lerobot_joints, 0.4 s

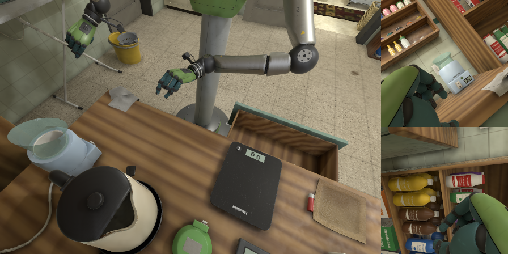R joints -17 100 -23 126 -3 -49 64, 436 -487 932, 27 -59 -76, 95 31 9, 4, tips 15 33 125, 16 61 125, 6 43 74, -10 40 66, -21 39 59. L joints 50 27 -101 107 -50 -60 105, 494 -73 902, 68 -39 -62, -53 31 -79, 23, tips 15 -20 124, 15 -73 126, 6 -43 75, -10 -41 66, -21 -40 59. Camera 911 172 1388, -53 -16 -83, -33 94 2
{"right_j1.pos": -16.9, "right_j2.pos": 100.4, "right_j3.pos": -23.1, "right_j4.pos": 126.2, "right_j5.pos": -2.8, "right_j6.pos": -49.4, "right_j7.pos": 63.5, "right_grip.pos": 5, "right_thumb_x.pos": 15.3, "right_thumb_y.pos": 32.6, "right_thumb_z.pos": 124.6, "right_index_x.pos": 15.7, "right_index_y.pos": 61.0, "right_index_z.pos": 125.3, "right_middle_x.pos": 6.4, "right_middle_y.pos": 43.2, "right_middle_z.pos": 73.9, "right_ring_x.pos": -9.9, "right_ring_y.pos": 40.1, "right_ring_z.pos": 65.6, "right_little_x.pos": -21.1, "right_little_y.pos": 39.0, "right_little_z.pos": 59.3, "left_j1.pos": 50.3, "left_j2.pos": 26.9, "left_j3.pos": -100.5, "left_j4.pos": 107.3, "left_j5.pos": -50.1, "left_j6.pos": -59.9, "left_j7.pos": 104.7, "left_grip.pos": 24, "left_thumb_x.pos": 15.0, "left_thumb_y.pos": -20.4, "left_thumb_z.pos": 124.5, "left_index_x.pos": 15.2, "left_index_y.pos": -73.4, "left_index_z.pos": 125.6, "left_middle_x.pos": 5.9, "left_middle_y.pos": -43.4, "left_middle_z.pos": 74.5, "left_ring_x.pos": -9.7, "left_ring_y.pos": -40.6, "left_ring_z.pos": 65.8, "left_little_x.pos": -21.1, "left_little_y.pos": -39.6, "left_little_z.pos": 59.5}

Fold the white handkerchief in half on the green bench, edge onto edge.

{"right_j1.pos": -10.4, "right_j2.pos": 87.7, "right_j3.pos": -27.3, "right_j4.pos": 128.4, "right_j5.pos": 1.7, "right_j6.pos": -59.0, "right_j7.pos": 29.5, "right_grip.pos": 5, "right_thumb_x.pos": 15.7, "right_thumb_y.pos": 31.8, "right_thumb_z.pos": 124.2, "right_index_x.pos": 15.5, "right_index_y.pos": 61.0, "right_index_z.pos": 125.3, "right_middle_x.pos": 6.3, "right_middle_y.pos": 43.9, "right_middle_z.pos": 73.4, "right_ring_x.pos": -10.0, "right_ring_y.pos": 40.1, "right_ring_z.pos": 65.7, "right_little_x.pos": -20.8, "right_little_y.pos": 39.1, "right_little_z.pos": 59.4, "left_j1.pos": 50.3, "left_j2.pos": 26.8, "left_j3.pos": -100.5, "left_j4.pos": 107.3, "left_j5.pos": -50.1, "left_j6.pos": -59.9, "left_j7.pos": 104.7, "left_grip.pos": 24, "left_thumb_x.pos": 15.1, "left_thumb_y.pos": -20.2, "left_thumb_z.pos": 124.5, "left_index_x.pos": 14.6, "left_index_y.pos": -73.2, "left_index_z.pos": 125.5, "left_middle_x.pos": 5.7, "left_middle_y.pos": -43.3, "left_middle_z.pos": 73.8, "left_ring_x.pos": -9.7, "left_ring_y.pos": -40.7, "left_ring_z.pos": 65.3, "left_little_x.pos": -20.9, "left_little_y.pos": -39.6, "left_little_z.pos": 59.6}
